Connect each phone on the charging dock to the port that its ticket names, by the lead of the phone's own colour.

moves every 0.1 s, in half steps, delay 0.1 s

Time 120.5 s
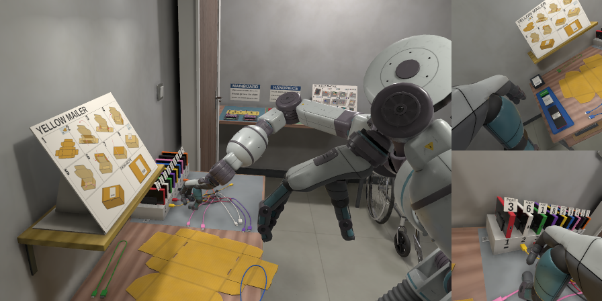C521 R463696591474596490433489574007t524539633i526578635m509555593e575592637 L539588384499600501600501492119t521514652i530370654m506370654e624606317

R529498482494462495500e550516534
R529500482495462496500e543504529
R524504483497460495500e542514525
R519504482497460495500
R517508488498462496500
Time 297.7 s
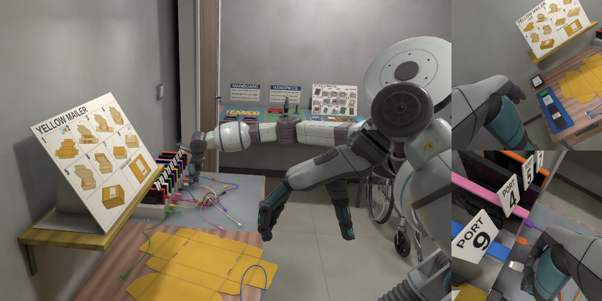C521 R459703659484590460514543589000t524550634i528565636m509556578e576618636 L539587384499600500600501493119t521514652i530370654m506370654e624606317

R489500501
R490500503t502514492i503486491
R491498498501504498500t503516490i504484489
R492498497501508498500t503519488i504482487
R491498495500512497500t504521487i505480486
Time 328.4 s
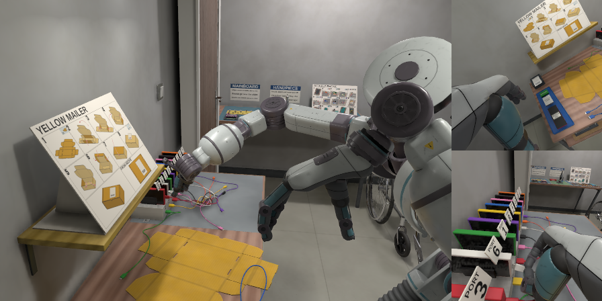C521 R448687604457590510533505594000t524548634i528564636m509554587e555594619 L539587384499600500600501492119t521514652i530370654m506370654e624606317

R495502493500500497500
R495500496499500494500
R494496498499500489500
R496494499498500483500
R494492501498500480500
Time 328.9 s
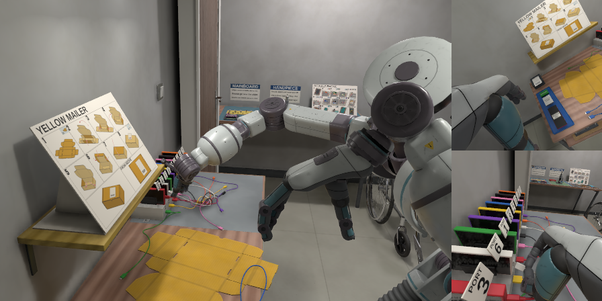C521 R447688603461591510534505594000t524548634i528565636m509554588e554594617 L539587384499600500600501492119t521514652i530370654m506370654e624606317

R493492499499498482500
R493492499498498483500
R493492499498500483500m500500501
R493492499497500485500
R491492498498500486500
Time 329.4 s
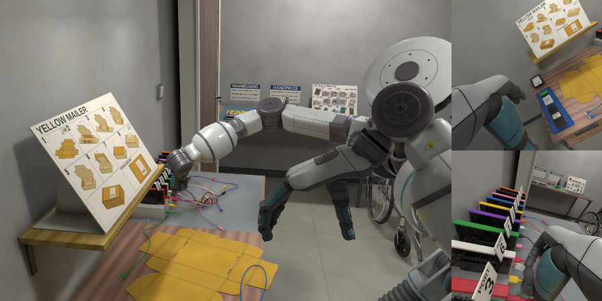C521 R448686603475597508534501594000t524548634i528565636m509554588e551594613 L539587384499600500600501492119t521514652i530370654m506370654e624606317

R490492500498500486500
R490492500498498486500
R490494500498498486500
R488494499498500486500t501505497
R488494499499500489500t501506497i501493496m500500499
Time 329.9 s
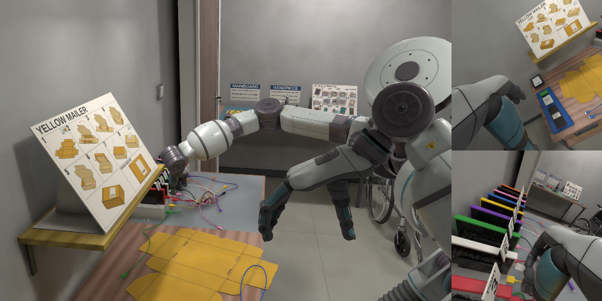C521 R448684603487599506534498594000t523548634i528565636m509554589e547593609 L539587384499600500600501492119t521514652i530370654m506370654e624606317

R490494500499500492500t502506497
R490498500t502506497i502492496
Rt502507496i502491495
Rm500500499
Rt502508496
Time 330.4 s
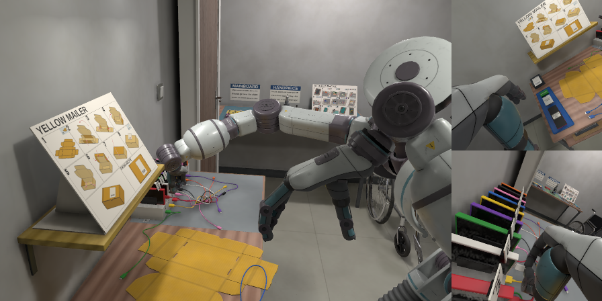C521 R448683603493600506534497594000t523548634i528566636m509554588e546594606 L539587384499600500600501492119t521514652i530370654m506370654e624606317

Ri502490494
Rt502509495m500500499
R494502501i502489493
R498502499t502510495i501488493
R505502497i499488492m500500499
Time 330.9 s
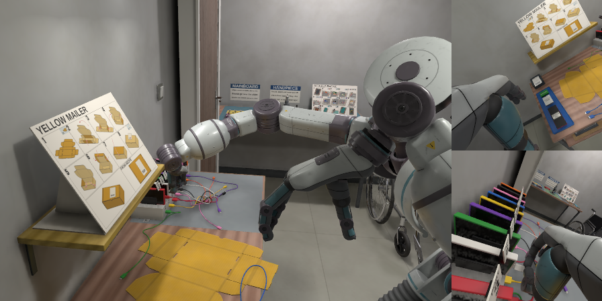C521 R448683603493600506535497594000t524549633i531566637m509554587e546594606 L539587384499600500600501492119t521514652i530370654m506370654e624606317

R511502493
R515502497t502510494i496490493m500500498
R511498499t502511494m500500497
Rm500500496
R502500501500500497500i499488492m500500496
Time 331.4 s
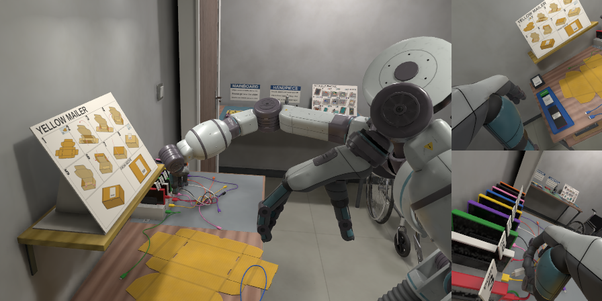C521 R451683602493600506534497594000t522551632i531563636m509554584e547593608 L539588384500600501600501493119t521514652i530370654m506370654e624606317

Rm500501497
Rm500501498
Rm500501498
hold
hold
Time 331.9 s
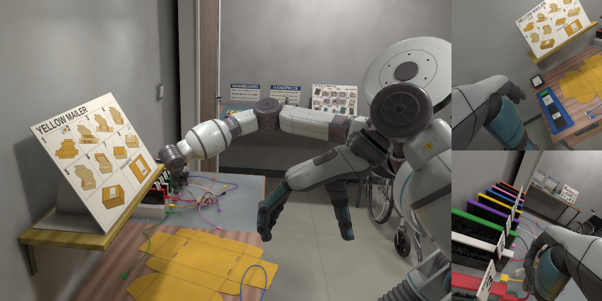C521 R451683602494600506534497594000t522551632i530564636m509555579e547593608 L539588384500600500600501493119t521514652i530370654m506370654e624606317

hold
hold
R500498500
hold
hold
hold
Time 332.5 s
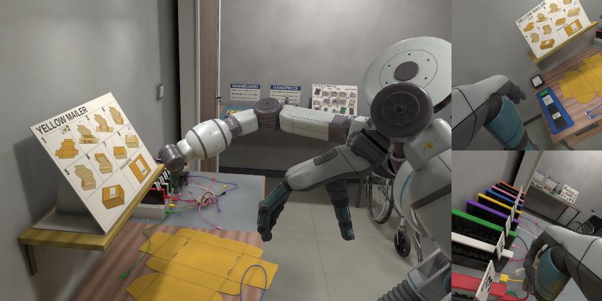C521 R451683602494600506534497594000t522551632i530564636m509556579e547593608 L539588384499600500600501493119t521514652i530370654m506370654e624606317

R500502503500502510500
R501506506501504518500
R502508507501508528500
R502510507501510534500
R502510507500512536500
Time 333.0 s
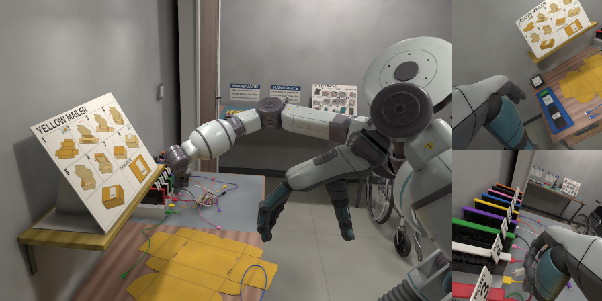C521 R450684603480598507538502593000t522551632i530564636m509556579e550593612 L539588384499600501600501492119t521514652i530370654m506370654e624606317

R501512506500510536500
R501512506500510536500e527504531
R502512507500510536500e526502528
R501508506499508530500
R496506505500506520500
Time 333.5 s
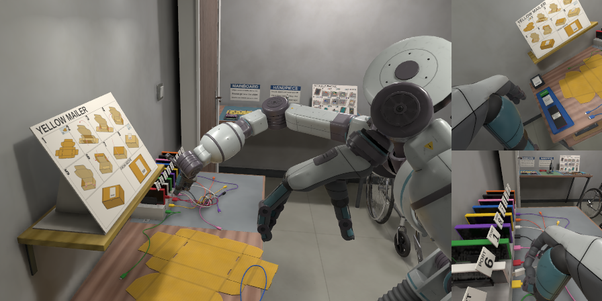C521 R449686605451586510544514589000t522551632i530564636m509556579e557594621 L539587384499600501600501493119t521514652i530370654m506370654e624606317

R492506504500504510500
R489500501
R489500501
R490500500
R494500498t505512494i501486491
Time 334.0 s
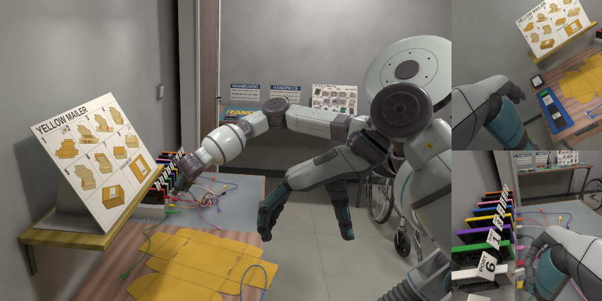C521 R447687606445583511545518588000t521551632i530564636m509556579e558595622 L539588384499600500600501492119t521514652i530370654m506370654e624606317

R494500495t505514492i502484489
R492504494t506516491i503482487
R494506495t506513493i503484489m500500501
R494504495500502497500t506511495i503487491m500500502
R494500495499504494500t505508496i502489493m500499503
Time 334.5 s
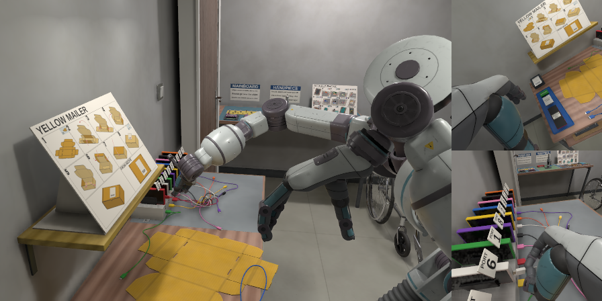C521 R447687605445583511545518588000t521551632i528564636m509556579e557596621 L539588384499600500600501492119t521514652i530370654m506370654e624606317

R495498493499506489500t505505498i502492495m500499504
R494494495498508486500t504505498m500499504
R491492493498510483500t503506497m500500504
R491492495499510482500i500491494
R491494495499510482500
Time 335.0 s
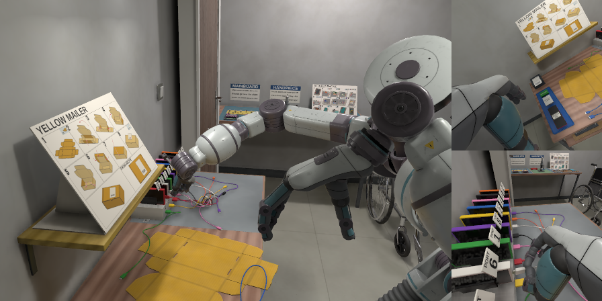C521 R447687604455588514553514584000t521551632i530565636m509554585e554596617 L539587384499600500600501492119t521514652i530370654m506370654e624606317

R489494494498510483500t504507496i499490493
R489494494498510486500
R489494494498508486500t504508496i500489493
R492496497498508486500t506509496
R492494497498508486500i503488493
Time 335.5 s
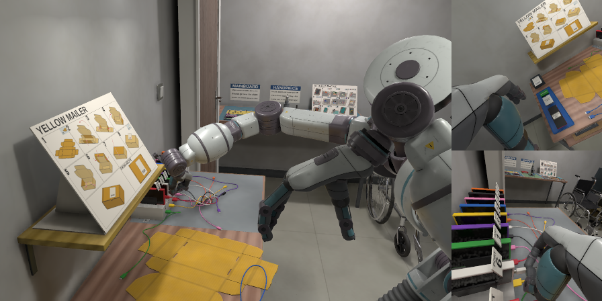C521 R447685603468593516561507579000t520551632i528565636m509555586e548596609 L539587384499600500600501493119t521514652i530370654m506370654e624606317

R491494498500508487500t506510496i503487492m500500499
R492494497499508489500t506511495
R492494497499506489500i503486491
R491496498499504492500
R494498498499502494500t506512494i503485490m500500499
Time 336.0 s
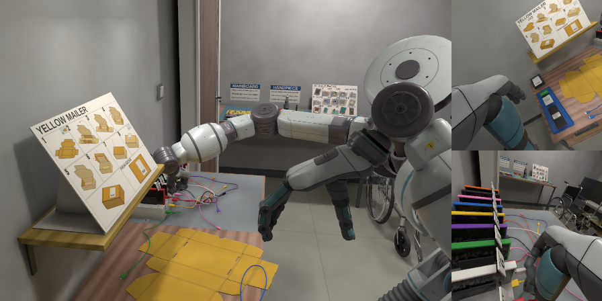C521 R447683603479596517566502575000t520551632i528565636m509555585e544597603 L539587384499600500600501493119t521514652i530370654m506370654e624606317

hold
Rt506513493i503484489
hold
Rt506514493i503483489m500500499
Rt506514492i503483488
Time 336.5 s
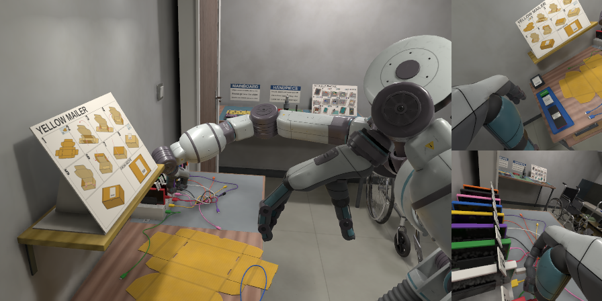C521 R447683603480597517567501574000t520551632i528565636m509555584e543598601 L539587384499600500600501493119t521514652i530370654m506370654e624606317

R494502501t507515492i504482488
R493504502m500500499
R492506504t507516491i504481487
R491506505
R489508504i504480486m500500499
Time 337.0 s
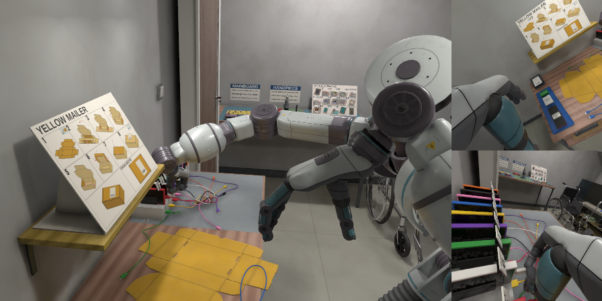C521 R447683603480597517567501574000t520551632i528565636m509555583e543598601 L539587384499600500600501493119t521514652i530370654m506370654e624606317

R489508504t507517490
hold
Rt507517489i504479485
Rt508517489m500501499
Rt508518489i505478484
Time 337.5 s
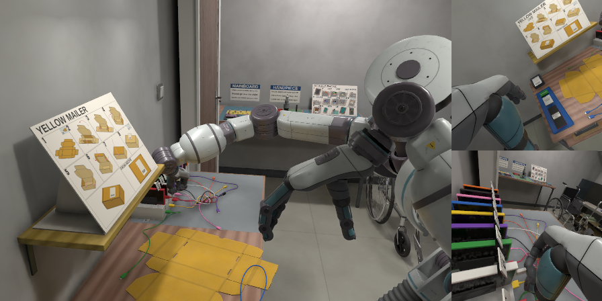C521 R447684604480596517567501574000t519552632i528565636m509555582e543598601 L539587384499600500600501492119t521514652i530370654m506370654e624606317

R487502500
R484504500t508519488m500500499
R482504501i505477483
R479504501t509519488
R474504500t509520487i506476482
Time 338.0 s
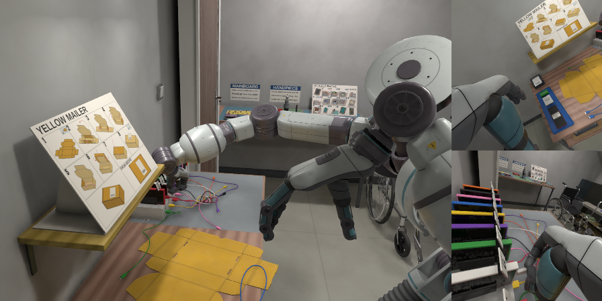C521 R447684604480596517567501574000t519553632i528565636m509556580e543599600 L540587384499600500600501492119t521514652i530370654m506370654e624606317

R473506499m500500499
R476510499i506475481
R474508500
Rt510520487
hold
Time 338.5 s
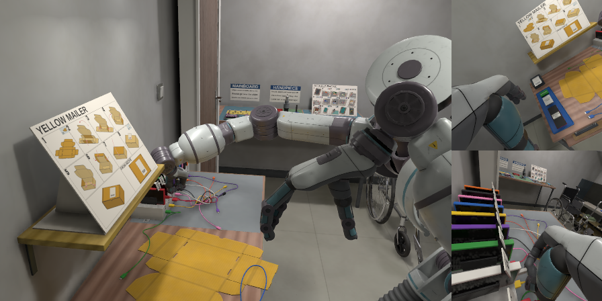C521 R445684604480596517567501574000t518554631i528566636m509556579e542599599 L540587384499600500600501492119t521514652i530370654m506370654e624606317

hold
Rt509516488i505477483
R480504500t507504495i502489491m499499505
R484504500t504490500i500505497m499501509
R489502501t503485502i499511500m499499512
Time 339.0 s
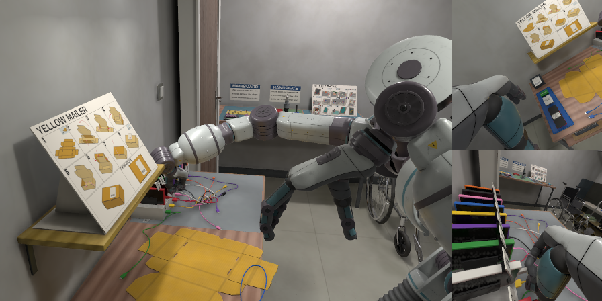C521 R445684604480596517567501574000t518555630i527567635m509555582e542599599 L540587384499600500600501493119t521514652i530370654m506370654e624606317

R496498502t504483504i499511500
R503498502t506484505
R506498499t508488503i500502500
R502494497t510491502i500499500
R501492496500500497500t509493502
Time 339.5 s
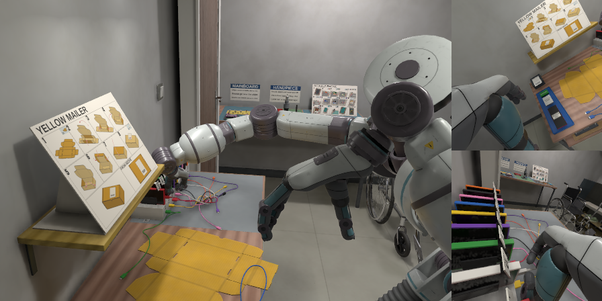C521 R446684604479596517566501575007t521539633i527579635m508554593e543598601 L539587384499600500600501493119t521514652i530370654m506370654e624606317

R501486496498498499500
R505476494498490499500t505495502
R512464491498480499500
R533466490500472497500t501497501
R556474490498470496500t499499500
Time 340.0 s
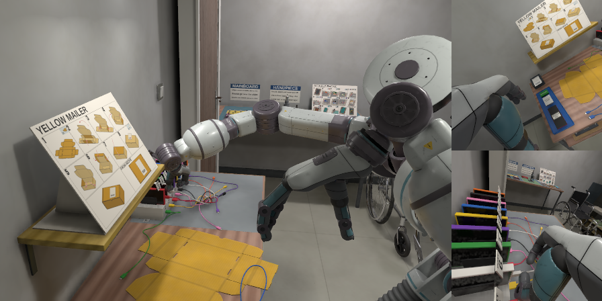C521 R448679603478596514558501582011t529534635i527578635m508554593e546594606 L539588384500600500600500493119t521514652i530370654m506370654e624606317

R577486492498468496500t496504499e564462578
R587494492498468499500t496505499
R591498487498466499500t497504499
R586502481498466496500
R561500461498466496500
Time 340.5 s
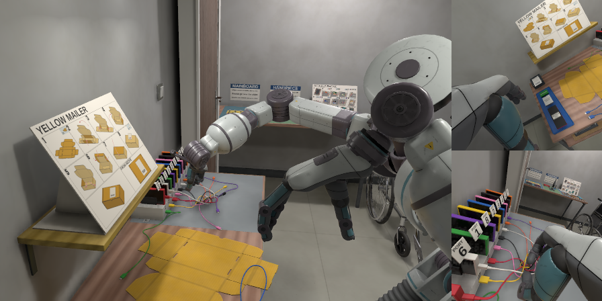C521 R469676600476597507531501595007t525538634i527578635m508554593e561586625 L539588384500600501600501492119t521514652i530370654m506370654e624606317

R532500439497468498500t499501500
R505500415500468497500e485492486
R488502399500468497500e468490470
R479502390500466497500e459490458
R478498392500466497500e461494459
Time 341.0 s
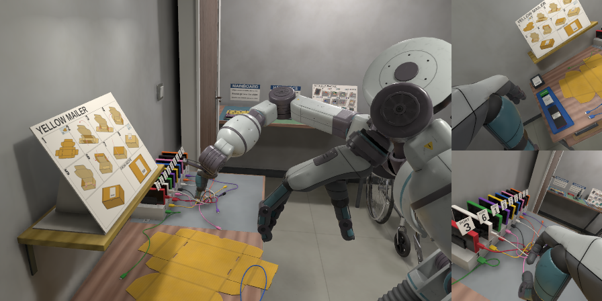C521 R474677580477597499502501600006t524539633i527578635m508554593e564584627 L539588384500600500600500493119t521514652i530370654m506370654e624606317

R478496392498466499500e460492456
R484512394498468496500e460504456
R477496393498468499500e461494452
R478500392498466499500e461496449
R481506391498466499500e461500446
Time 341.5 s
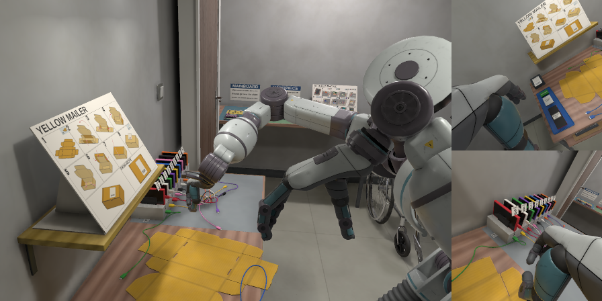C521 R468676551481598493472501596006t524539633i527578635m508554593e553582615 L539587384499600500600501493119t521514652i530370654m506370654e624606317

R478502392498466499500e462500445
R478498392500466500500e465496444
R480500393500466500500
R478500392500466500500
R480504393498468499500
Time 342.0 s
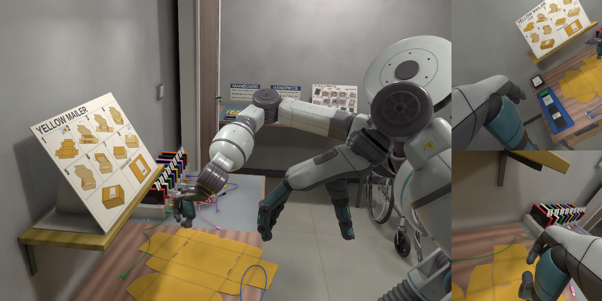C521 R464676526484598488447502585006t524539633i527578635m508554593e543582600 L539587384499600500600501493119t521514652i530370654m506370654e624606317

R479504397498468499500
R480510406498466499500
R486526430500466500500e483510464
R489542459500466500500
R495558483500468500500
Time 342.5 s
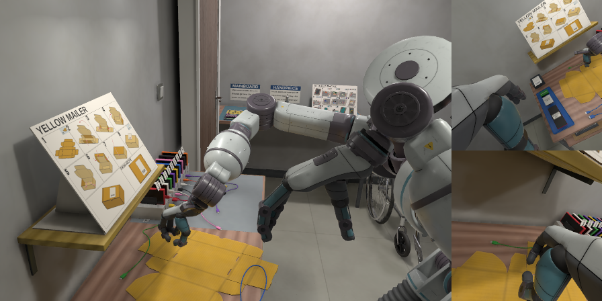C521 R459681499491598485422502563006t524539633i527578635m508554593e536584586 L539588384500600500600500493119t521514652i530370654m506370654e624606317

R494566498498468499500
R491568505498470499500
R481560508499474502500
R463546509499482502500
R443532511
